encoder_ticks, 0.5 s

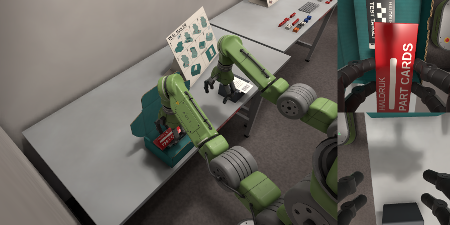R joints 5 1 75 37 55 -141 50, 563 -237 145, 5 0 -100, 100 -1 5, 79, tips 18 -48 147, 18 47 147, -18 47 147, -18 -47 146. L joints -15 9 67 34 50 -136 65, 577 70 134, 5 0 -100, -100 1 -5, 45, tips 19 31 146, 18 -30 146, -18 -30 146, -18 31 147. Torso joints 764. Base. Camera 167 495 893, 48 -49 -73, -73 -68 -2
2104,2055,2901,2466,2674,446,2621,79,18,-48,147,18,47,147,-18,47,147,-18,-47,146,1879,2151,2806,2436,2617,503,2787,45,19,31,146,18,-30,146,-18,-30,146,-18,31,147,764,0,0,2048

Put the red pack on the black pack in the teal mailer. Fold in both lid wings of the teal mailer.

2104,2055,2901,2466,2674,445,2621,80,18,-49,147,18,48,147,-18,47,147,-18,-48,146,1816,2296,2643,2380,2533,626,2770,30,19,20,144,18,-12,142,-18,-13,142,-18,13,142,764,0,0,2048
